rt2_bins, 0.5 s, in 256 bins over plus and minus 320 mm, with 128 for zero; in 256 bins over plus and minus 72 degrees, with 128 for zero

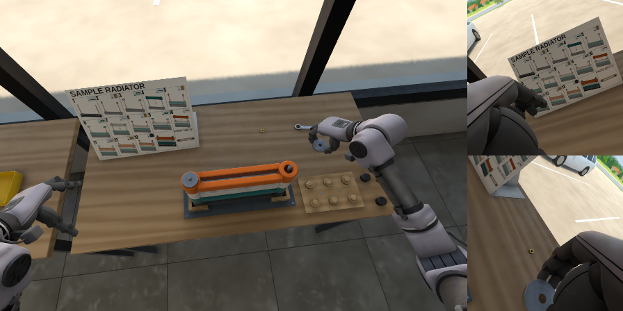R 479 -399 211, 0 -1 -100, 93 38 0, 39, tips 15 19 124, 23 72 125, 5 72 125, -12 42 56, -28 40 51. L 450 311 336, 0 -20 -98, -100 0 0, 96, tips 15 12 123, 26 -105 124, 5 -106 125, -16 -106 122, -40 -102 103. Base. Head -17 64. Camera 219 -18 874, 42 -13 -90, -30 -96 0

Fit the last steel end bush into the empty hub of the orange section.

0 116 156 150 128 128 162 191 128 128 128 128 128 128 128 128 128 128 128 128 128 128 128 128 128 128 128 128 128 0 128 128 128 128 128 128 128 128 128 128 128 128 128 128 128 128 128 128 128 128
